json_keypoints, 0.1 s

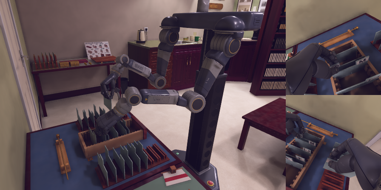R 524 -157 181, 5 35 -94, 100 -1 5, 0, tips 15 40 124, 23 53 126, 7 54 125, -10 43 56, -22 42 51. L 633 37 97, 3 -31 -95, -100 -1 -2, 4, tips 15 -37 125, 25 -56 126, 6 -57 126, -10 -43 56, -22 -42 51. Base. Camera 844 758 600, -47 -79 -39, -86 50 1
{"right": {"points": [518.8, -198.7, 292.9, 514.5, -156.4, 180.3, 534.5, -156.6, 181.2], "thumb": [15.2, 40.1, 124.4], "index": [23.5, 52.6, 125.7], "middle": [7.0, 53.6, 125.1], "ring": [-10.0, 43.1, 55.6], "little": [-22.0, 42.0, 50.5]}, "left": {"points": [630.3, 74.3, 211.2, 621.4, 37.3, 96.7, 645.4, 37.5, 97.3], "thumb": [15.0, -37.4, 125.0], "index": [24.7, -56.2, 125.9], "middle": [6.0, -56.6, 125.8], "ring": [-10.3, -42.9, 56.1], "little": [-22.2, -42.3, 50.8]}, "base": [0.0, 0.0, 0.000]}

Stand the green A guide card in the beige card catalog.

{"right": {"points": [513.9, -181.0, 319.0, 509.1, -136.7, 207.1, 529.1, -137.1, 207.9], "thumb": [17.0, 55.3, 118.8], "index": [21.5, 44.4, 121.7], "middle": [5.9, 48.1, 122.4], "ring": [-10.1, 43.4, 55.5], "little": [-21.5, 41.6, 50.8]}, "left": {"points": [629.8, 74.1, 216.8, 615.6, 37.0, 102.2, 650.4, 37.3, 103.1], "thumb": [15.0, -31.9, 124.9], "index": [24.3, -62.3, 125.9], "middle": [6.0, -62.0, 125.8], "ring": [-9.8, -40.4, 59.6], "little": [-21.2, -39.8, 54.3]}, "base": [0.1, 0.0, 0.000]}
